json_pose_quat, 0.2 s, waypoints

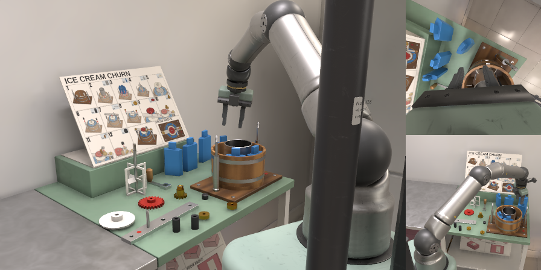R 723 -178 184, 19 0 -98, -62 -78 -12, 44. Base. Camera -409 505 512, 86 -43 -27, -45 -89 -1
{"arm": {"position": [0.723, -0.178, 0.184], "rotation": [0.031, -0.939, 0.330, -0.088], "gripper": 0.044}, "base": [0.000, 0.000, 0.000]}

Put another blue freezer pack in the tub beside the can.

{"arm": {"position": [0.746, -0.180, 0.180], "rotation": [0.023, -0.977, 0.176, -0.115], "gripper": 0.046}}
